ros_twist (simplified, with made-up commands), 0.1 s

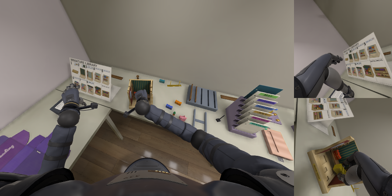R 536 29 125, 39 -26 -88, 86 44 25, 7, tips 15 31 124, 16 61 125, 7 45 64, -10 41 58, -21 41 52. L 500 397 215, 58 27 -77, -69 -32 -64, 96, tips 15 12 123, 21 -106 124, 4 -106 125, -13 -107 122, -28 -104 102. Base. Head 0 52. Camera 125 0 671, 62 0 -79, 0 -100 0

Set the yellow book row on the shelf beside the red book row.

right_twist: {linear: {x: 0.066, y: -0.017, z: -0.023}, angular: {x: 0.01, y: 0.01, z: -0.68}}
right_gripper: {position: 0.000}
right_thumb: {thumb_x: 0.000, thumb_y: 0.000, thumb_z: 0.000}
right_index: {index_x: 0.000, index_y: 0.000, index_z: 0.000}
right_middle: {middle_x: 0.000, middle_y: 0.000, middle_z: 0.000}
right_ring: {ring_x: 0.000, ring_y: 0.000, ring_z: 0.000}
right_little: {little_x: 0.000, little_y: 0.000, little_z: 0.000}
left_twist: {linear: {x: 0.000, y: 0.000, z: 0.000}, angular: {x: 0.00, y: 0.00, z: 0.00}}
left_gripper: {position: 0.096}
left_thumb: {thumb_x: 0.000, thumb_y: 0.000, thumb_z: 0.000}
left_index: {index_x: 0.000, index_y: 0.000, index_z: 0.000}
left_middle: {middle_x: 0.000, middle_y: 0.000, middle_z: 0.000}
left_ring: {ring_x: 0.000, ring_y: 0.000, ring_z: 0.000}
left_little: {little_x: 0.000, little_y: 0.000, little_z: 0.000}
cmd_vel: {linear: {x: 0.000, y: 0.000}, angular: {z: 0.00}}
head: {pan: 0.00, tilt: 0.00}
